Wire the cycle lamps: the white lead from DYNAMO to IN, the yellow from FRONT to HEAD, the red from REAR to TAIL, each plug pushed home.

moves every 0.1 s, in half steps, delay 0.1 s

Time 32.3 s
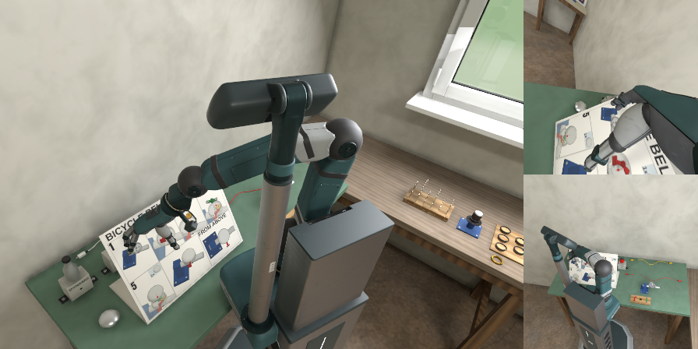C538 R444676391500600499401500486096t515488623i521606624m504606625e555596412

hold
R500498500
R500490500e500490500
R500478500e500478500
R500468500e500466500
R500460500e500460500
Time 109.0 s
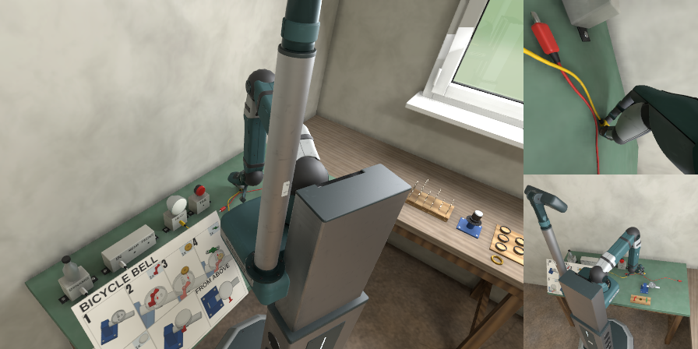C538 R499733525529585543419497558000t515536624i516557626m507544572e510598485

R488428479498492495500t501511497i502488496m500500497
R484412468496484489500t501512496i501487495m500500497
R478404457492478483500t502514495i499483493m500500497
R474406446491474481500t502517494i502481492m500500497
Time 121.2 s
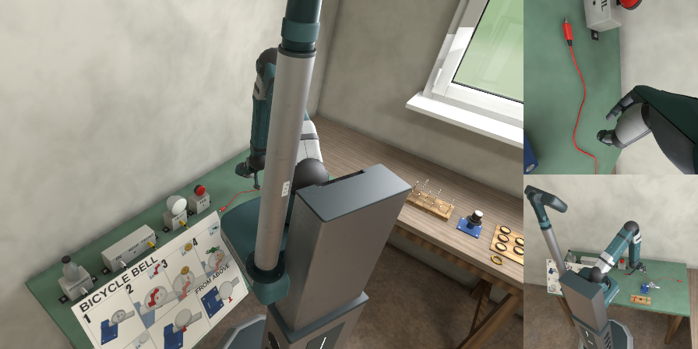C538 R512717528542577547414518548013t515527625i515566625m506543574e521582480

R569506594505528509500
R570506592504528511500
R570508592504528511500
R571508595506528511500
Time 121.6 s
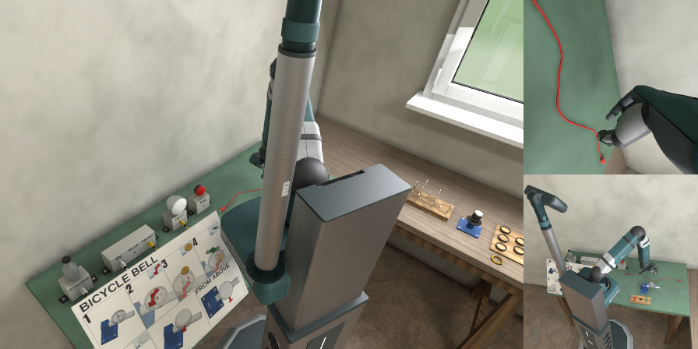C538 R527718547546579540425511565013t515527625i515566625m506543574e530588485

R569508594506526511500
R568508591506526511500
R563508582506524511500
R553508571504520511500
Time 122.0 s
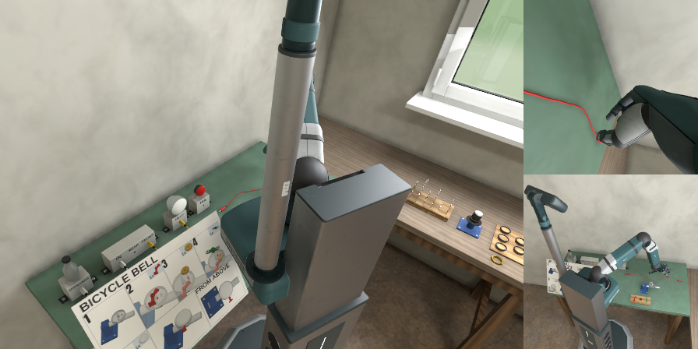C538 R539720564546582534436504577013t515527625i515566625m506543574e537594489

R540506556503514508500
R527504537505510504500
R515502520
R507500512502502501500
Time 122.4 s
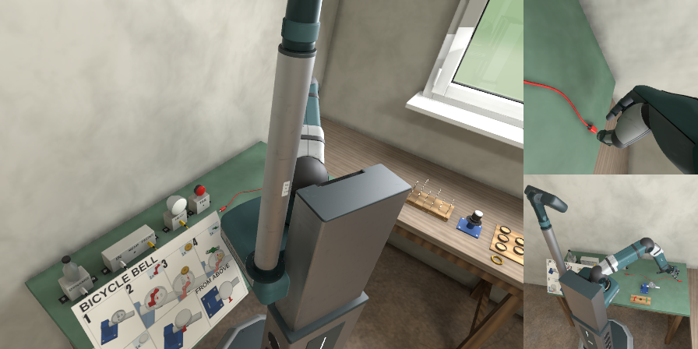C538 R549722577545584531446498584013t515527625i515566625m506543574e542602491

hold
hold
hold
hold
hold
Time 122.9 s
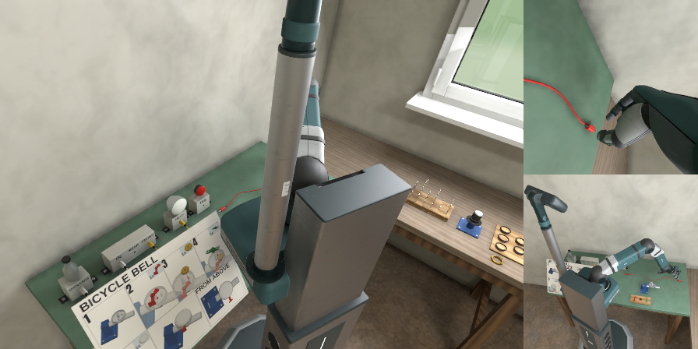C538 R549722578545584531446497584013t515527625i515566625m506543574e542602491

hold
R503506504
R506516507
R509528509501500498500
R511536510
R509538509
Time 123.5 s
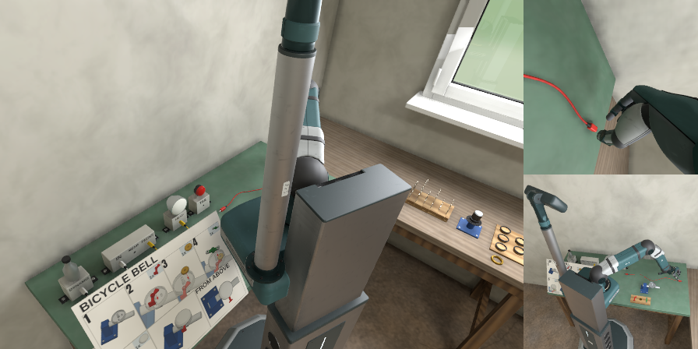C538 R550725579545584531446498584013t515527625i515566625m506543574e543606492

R507536508
R506528505503500499500
R505518504
R502508501
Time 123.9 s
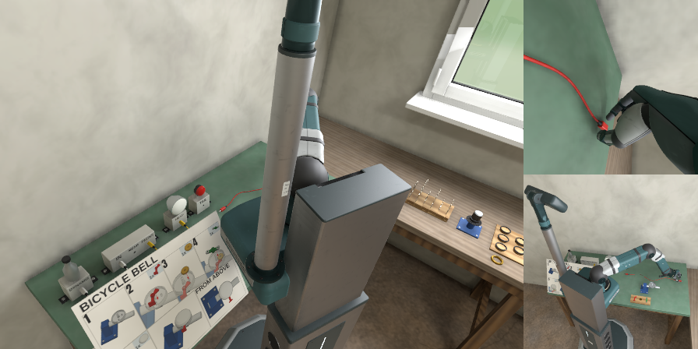C538 R552732581546583531447498585013t515527625i515566625m506543574e544613494

hold
Rt501500500
hold
Rt501506500i500496500
hold
Ri500496500
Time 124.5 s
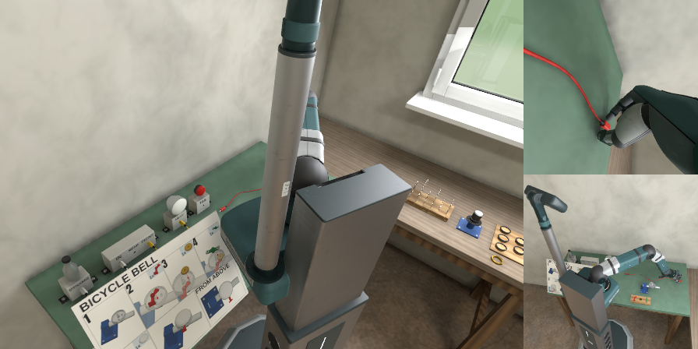C538 R553733581546583532447497585010t514529625i515565625m506543574e544614494

Rt501506500i500495500
Rt501505500
Rt501506500i501495500
Rt501502499i500498499
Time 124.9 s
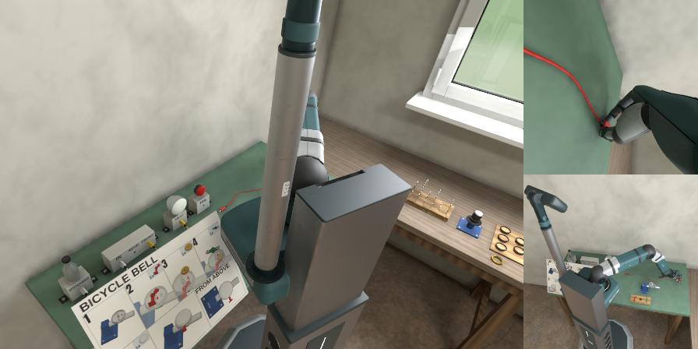C538 R553733581546583532447497585003t514534625i515560626m506544574e544614494

Rt502511496i502490496m500500498
Rt503520492i503482492m500500497
Rt503519493i503483494
Rt501510497i501490497m500500497
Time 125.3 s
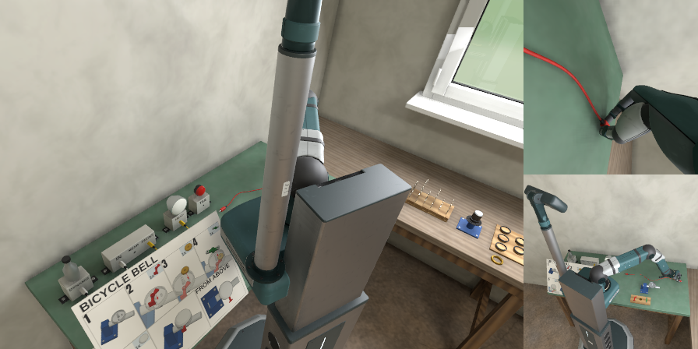C538 R553733581546583532447497585000t515537624i516558625m506544572e544614494

Rm500500497
Rm500500497
Rm500500497
hold
Rm500500497
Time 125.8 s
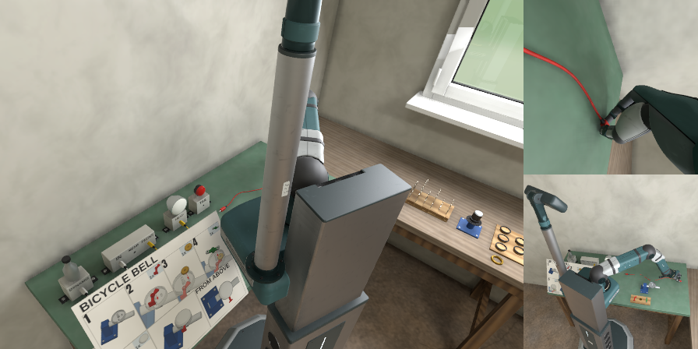C538 R552733581546583532447497585000t515537624i516559625m506544568e544614494

R500498500
R498490499
R496476498m500500497
R492450494498498499500
R487428490496496498500
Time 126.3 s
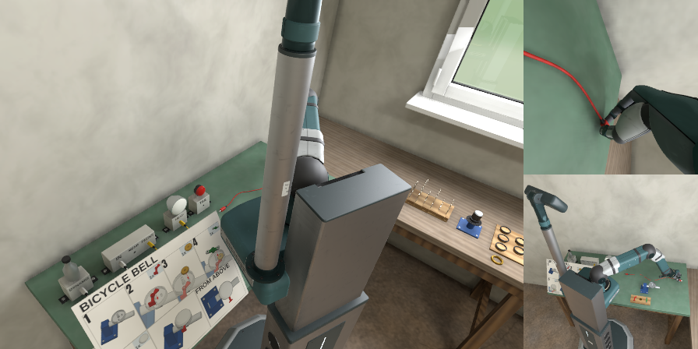C538 R552731581546583532447497584000t515537624i516559625m506544565e543612493

R485408484495492496500t501511496i502489496m500501499
R484398482494490493500t502514495i503486495m500501499
R485392480493488490500t502516494i503484494
R483390479493488490500t502518493i503481492
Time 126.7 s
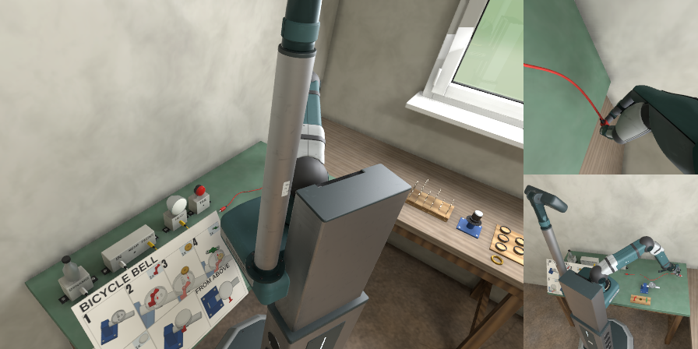C538 R549713578547582532442501582000t515537624i516559625m506545563e542595489

R481392475493488490500t502520492i503479491
R478394472492486489500t503522491i504477490
R477394469492486489500
R476396467493486492500
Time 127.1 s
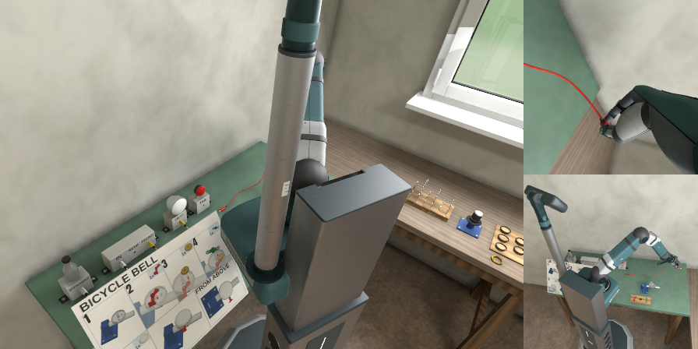C538 R544688572550580534434510575000t515537624i516558625m506545563e539572476

R471398462493486492500
R470400460493484492500
R467402458493484492500
R464404454493484492500
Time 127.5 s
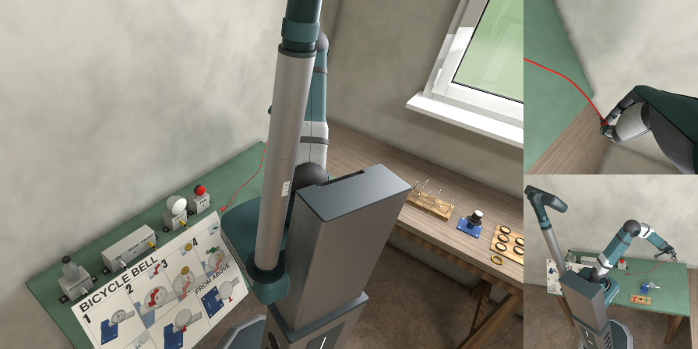C538 R539669565551578535428516568000t515537624i516558625m506545563e537561465

R461406451493484492500
R458410447493484492500
R456414444492484494500
R453418440494482495500
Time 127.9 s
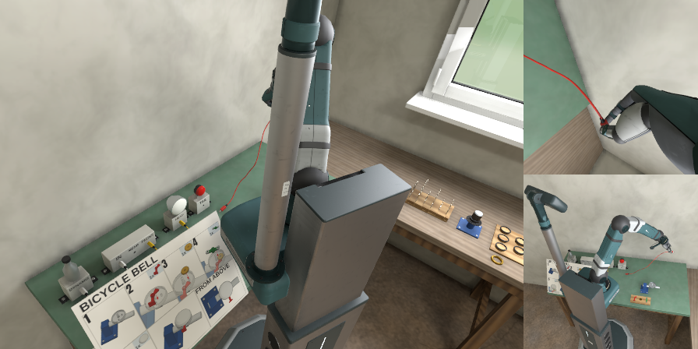C538 R530647553551577539421524557000t515537624i516558625m506545563e535548444

R448422436494482495500
R445428433494482495500
R443434429493482497500
R440440426493480497500
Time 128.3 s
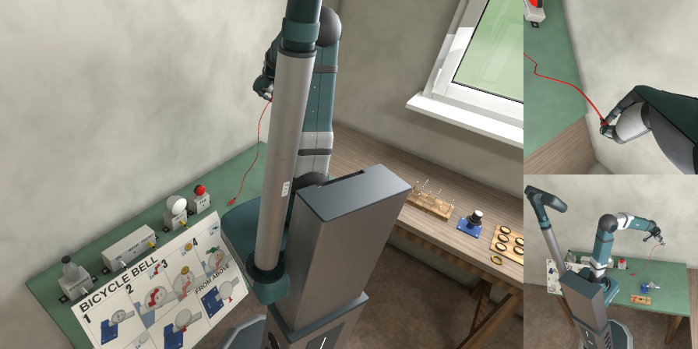C538 R519631540549576542415529545000t515537624i516558625m506545563e535542427

R435448421493478497500
R432458418495478497500
R432468415494478499500
R430476414494478499500
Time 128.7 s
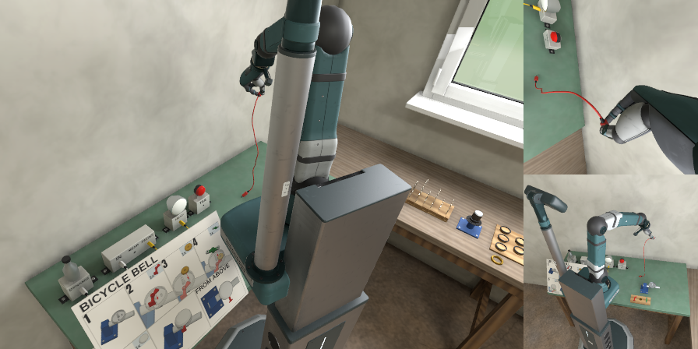C538 R508622525544577547411532532000t515537624i516558625m506545563e536541416

R427486411493478501500
R425494410493478501500
R425502410493478501500
R425510410493478501500
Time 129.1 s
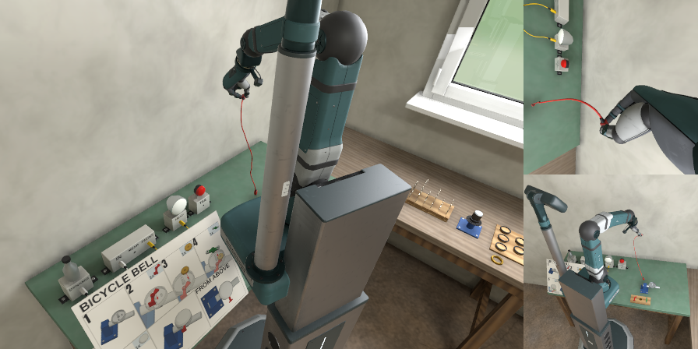C538 R492619505536579551407533514000t515537624i516558625m506545563e542541404

R425518410492478503500
R425524410492478503500
R425532410492478503500
R427536411492480503500
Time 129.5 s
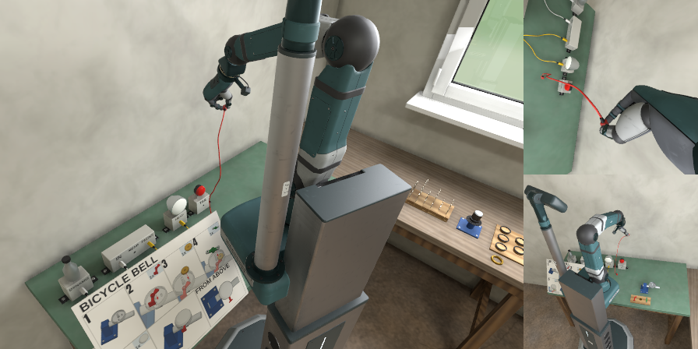C538 R478623488527581552406533498000t515537624i516558625m506545563e546541402

R429544412492478503500t501522491
R431548412493478501500
R432554413493478501500
R436560415493480501500
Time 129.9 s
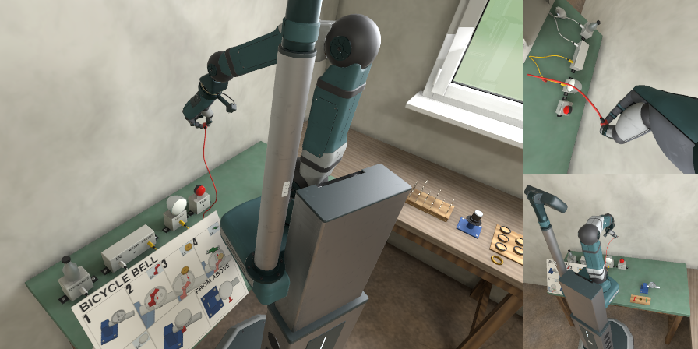C538 R464632471518584552407532482000t514537624i516558625m506545563e544541405

R437566418495480502500
R441570419495480502500
R443574423496480500500
R444578425497480501500
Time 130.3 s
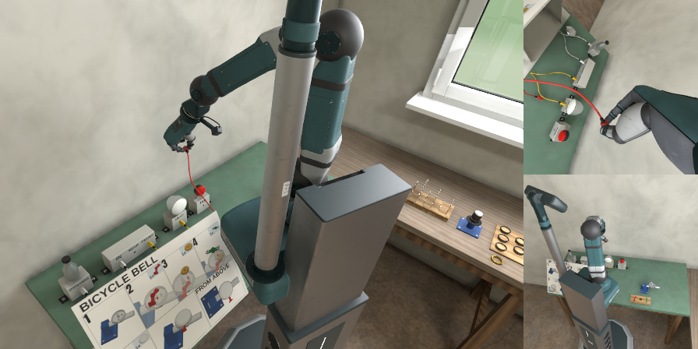C538 R454644458512585551410531470000t514537624i516558625m506545563e538540410

R444582430499480502500
R446584435499480502500
R448588441499480502500
R449592443501482503500
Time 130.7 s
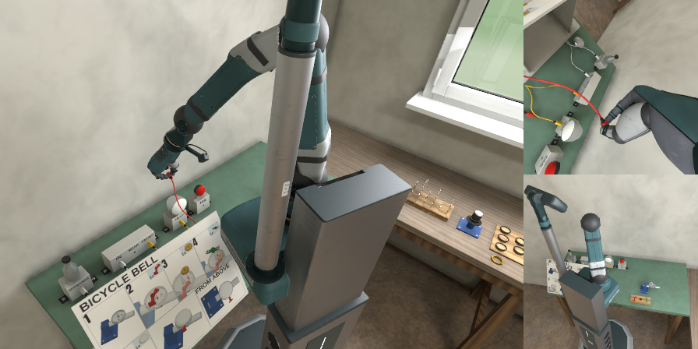C538 R441663443504586551416531455000t514537624i516558625m506545563e516543416

R451596449501482503500
R454598452503482504500
R459600455504482506500
R465602457503482508500
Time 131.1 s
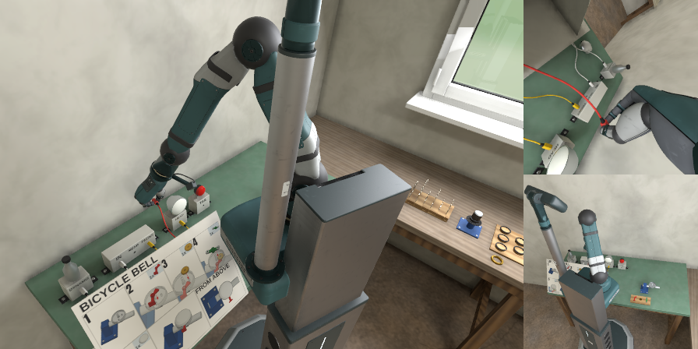C538 R432683435496585553422530446000t514537624i516558625m506545563e495553417

R468604459505484509500
R472608460504484511500
R475608464505484513500
R480606467505486513500
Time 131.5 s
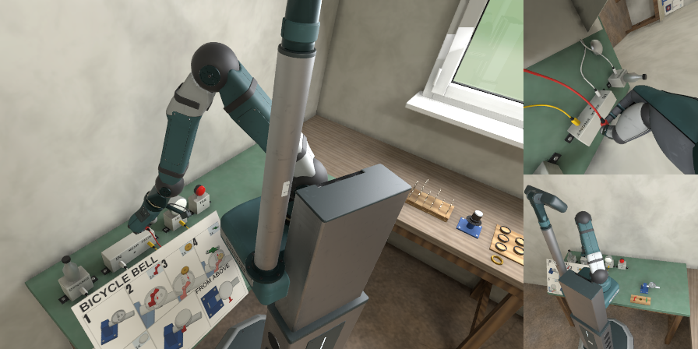C538 R425704427485583554427528438000t514537624i516558625m506545563e475569416

R485598471505488513500
R488584474504490511500
R491562481503492508500
R495542487
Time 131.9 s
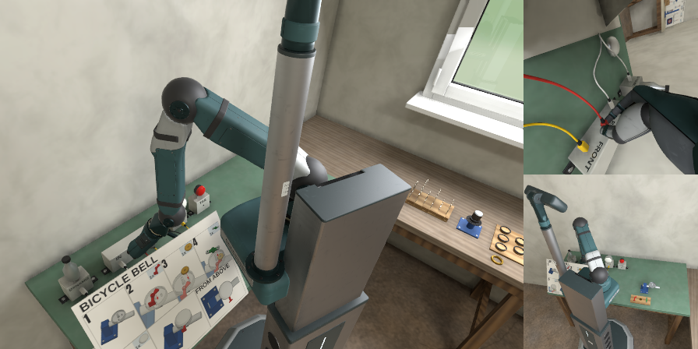C538 R421723422474579555430524433000t514537624i516558625m506545563e463586414

R499524493501498503500t503518493i504479491
R500512496t502511497i502486495
R499504497t502508497i502489496
R500502500
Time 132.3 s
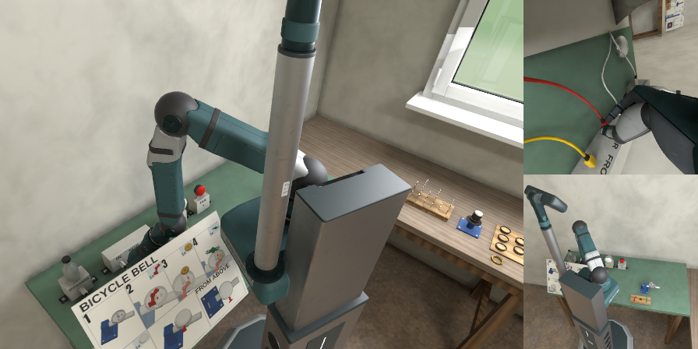C538 R421727421472578555431523432000t515537624i516558625m506545563e461589413

hold
Ri502490496
hold
hold
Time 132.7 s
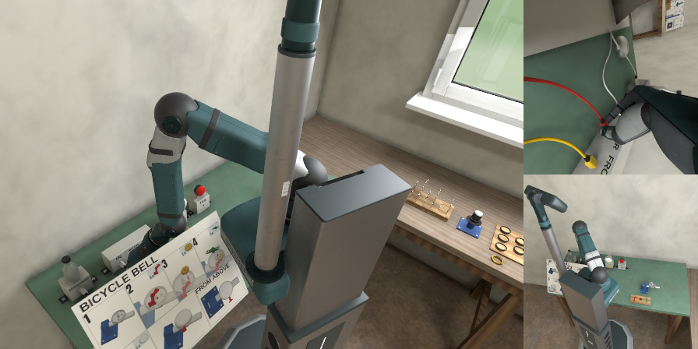C538 R421727421472578555431523432001t515536624i516558625m506545563e461589413

hold
hold
R500500500501498498500t501513496i502487495
R500498500503496495500t501514496i502486495
R499496502503496493500
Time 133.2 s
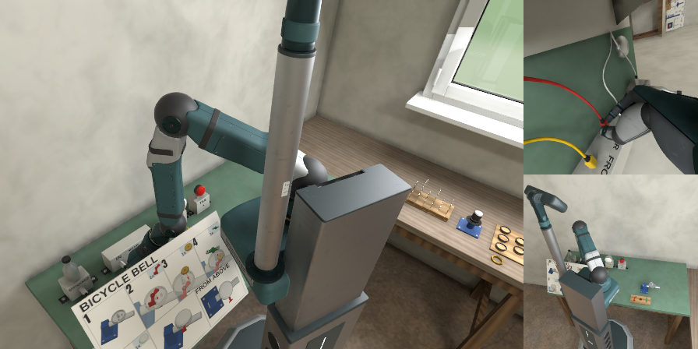C538 R421727421472578556431524432001t515536624i517558625m506545563e461589413

R498496504504494491500
R495498506
R492500507502500496500
R492500507502500496500
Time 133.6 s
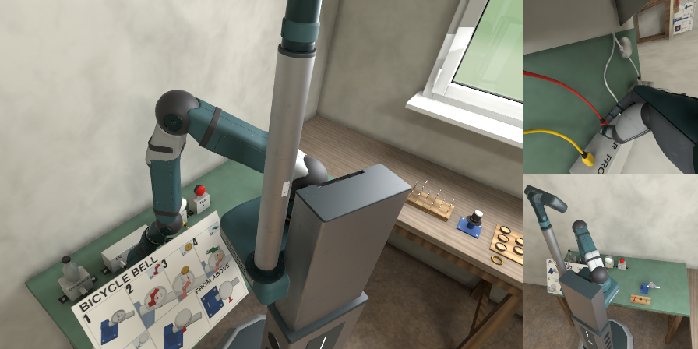C538 R420727422474578557435529430000t515537624i517558625m506545563e462588413

R489498508502498496500
R490500507505494494500
R490500507506490492500
R489500506506490492500t501517494i502483493
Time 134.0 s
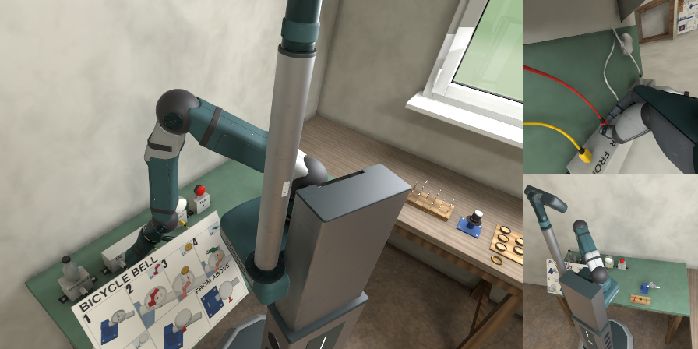C538 R419727423476578558437533430000t515537624i517558625m506545563e462588414

R491500505504494495500t501520492i503480491
Rt501523490i504477489
Rt501526488i505474487
R495500502500500500500t501529486i504472485
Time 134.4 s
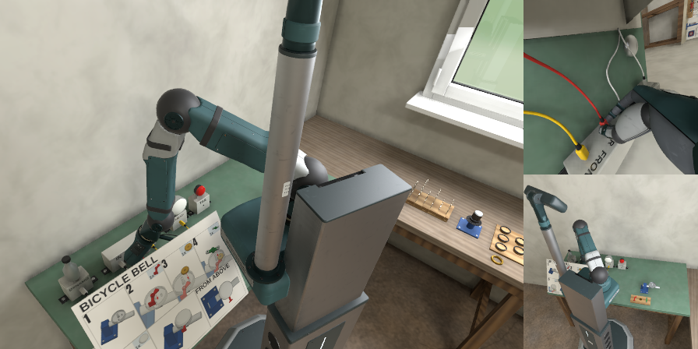C538 R418727424477577559442537428000t517537624i517558625m506545563e462587414

Rt502530486i506470485
hold
hold
R491502505
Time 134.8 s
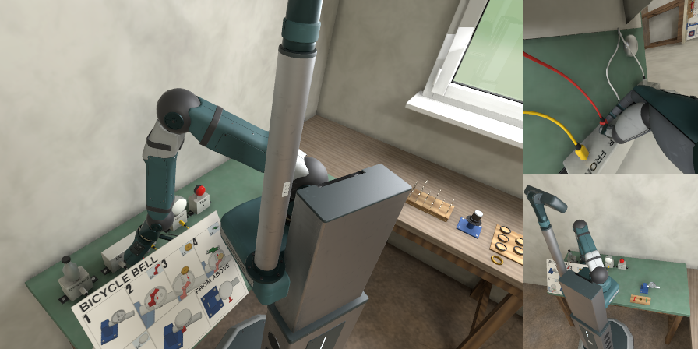C538 R418727424477577559442538428000t516537624i516557625m506545563e462587414

R488502507
R486502511
R482502514499502502500
R482500516
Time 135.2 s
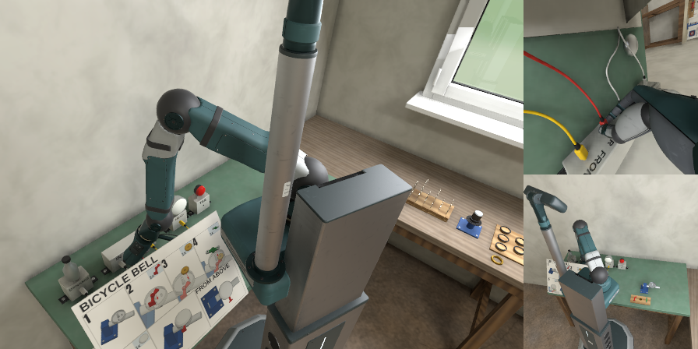C538 R417727424477577559442538428000t517537624i516557625m506545563e462588414

R487502514500502500500
R488500512t502531485i506471485
hold
R492500507501500503500
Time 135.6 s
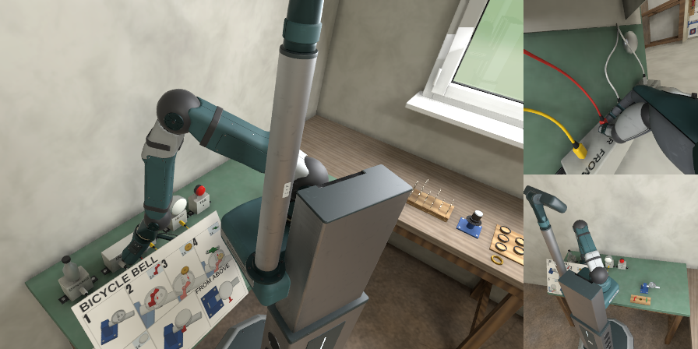C538 R416727425478578559442538428000t518538624i516558625m506545563e462588415

R496500503
R500500500501498503500
R501500498
hold
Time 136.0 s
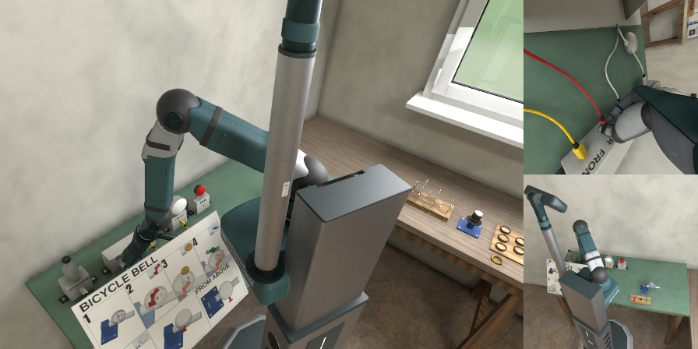C538 R416727425477577559442538428000t518538624i516558625m506545563e462588415

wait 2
R500500500t501516494i503484494
Rt500501500i500499500
Rt500498500i500502500
Rt500496500i499504500
